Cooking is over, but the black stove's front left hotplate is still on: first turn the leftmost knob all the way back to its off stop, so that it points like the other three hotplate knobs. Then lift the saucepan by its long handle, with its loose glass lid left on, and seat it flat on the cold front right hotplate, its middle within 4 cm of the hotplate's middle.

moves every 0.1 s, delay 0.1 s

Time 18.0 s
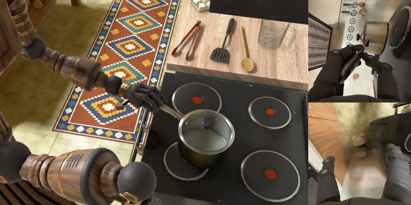C549 R489716332500600500535500594126t500425645i523574647m500574647r477574647e413685360 L504737446573476436519597486008t500513643i523498641m500486646r477499642e383726511

L495506477
L496509485497502497500
L498509492497502497500
L498506496
L498504498
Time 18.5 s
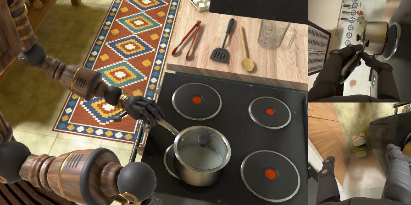C549 R489716331500600500535500594126t500425645i523574647m500574647r477574647e413685360 L502741436570476432519597485008t500512643i523498641m500486646r477499642e385727502

L499503499498500497500
L499501500498500498500
L499500500498500499500
hold
hold
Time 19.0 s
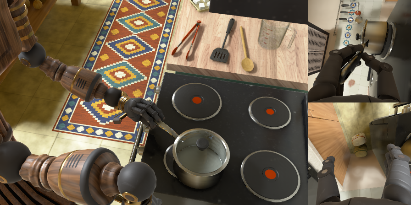C549 R489716332500600500535500594126t500425645i523574647m500574647r477574647e413685360 L502744436570478432517597485008t500512643i523498641m500486646r477499642e385727502

hold
hold
L499499500500500500500t500485492m500506498
Lt500497499m500501500
Lt500502500i500499500m500499500r500499500
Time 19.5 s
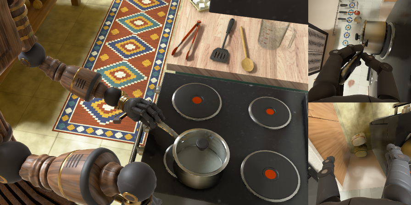C549 R489716332500600500535500594126t500425645i523574647m500574647r477574647e413685360 L502744436570480432516598487008t500512642i523498641m500486646r477499642e385727502

Lt500503500i500497500m500498500r500497500
Lt500503500i500495501m500496500r500495501
L499500500t500506500i500489502m500493500r500489502
L499500500500500500500t500509501i500487503m500492500r500486503
Lt500509501i500487503m500495500r500487503
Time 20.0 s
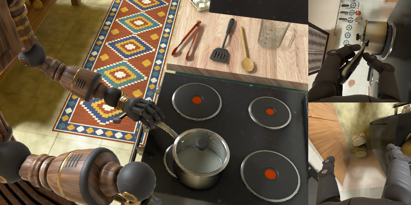C549 R489716332500600500535500594126t500425645i523574647m500574647r477574647e413685360 L501744436570478432517597485020t500518643i523491643m500480646r477491643e385727502

Lt500504502i500490503m500499501r500490503
Lt500501501m500501500r500494502
L498500502t500507501i500489501m500494500r500489501
L495499504t500508500i500490501m500492500r500489501
L491498508
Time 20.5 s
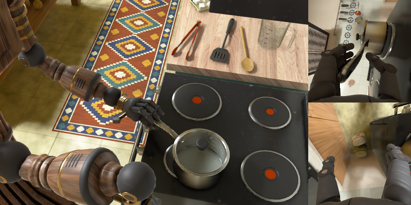C549 R489716332500600500535500594126t500425645i523574647m500574647r477574647e413685360 L501744436570478432517598486033t500526645i523476646m500475647r477476646e384727502

L487498512i500496500
L484497515i500498500
L480494519
L475491523t500507500i500493500m500494500r500494500
L471489526t500513500i500487500m500487500r500487500
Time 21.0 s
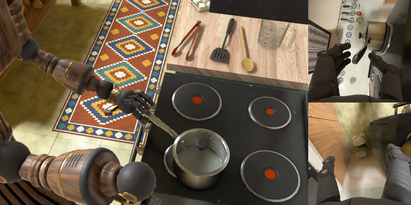C549 R489716332500600500535500594126t500425645i523574647m500574647r477574647e413685360 L492742445570478432517598486044t500532645i523470647m500470647r477470647e377726510

L470487527
L472486526
L478488521
L485492514
L492496507
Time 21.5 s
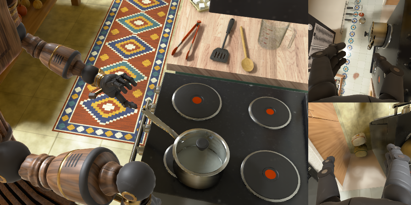C549 R489715332500600500535500594126t500425645i523574647m500574647r477574647e413685360 L478736458570478432517598486068t500544645i523458647m500457647r477457647e363720526

L497499503
L499499500
hold
hold
hold
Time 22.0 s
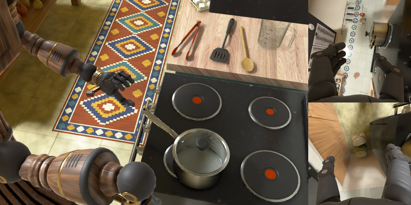C549 R489716332500600500535500594126t500425645i523574647m500574647r477574647e413685360 L477735459570478432517598486069t500544645i523458647m500457647r477457647e361718529

hold
L501501501
hold
hold
L500500500
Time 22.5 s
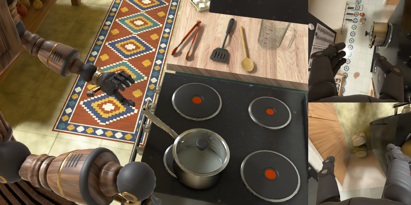C549 R489716332500600500535500594126t500425645i523574647m500574647r477574647e413685360 L477735459570478432517598486069t500544645i523458647m500457647r477457647e361718529

hold
hold
hold
hold
hold
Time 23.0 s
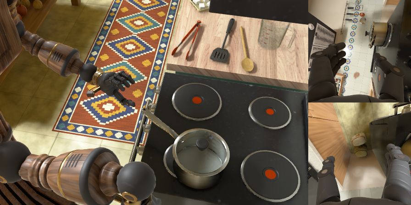C549 R489716332500600500535500594126t500425645i523574647m500574647r477574647e413685360 L477736459570478432517598486069t500544645i523458647m500457647r477457647e361718529

hold
hold
hold
hold
hold
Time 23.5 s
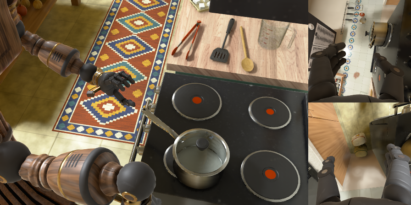C549 R489716332500600500535500594126t500425645i523574647m500574647r477574647e413685360 L477736459570478432517598486069t500544645i523458647m500457647r477457647e361718529

hold
hold
hold
hold
hold
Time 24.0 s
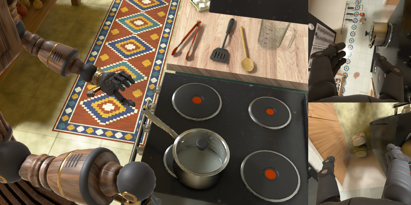C549 R489716332500600500535500594126t500425645i523574647m500574647r477574647e413685360 L477736459570478432517598486069t500544645i523458647m500457647r477457647e361718529

done
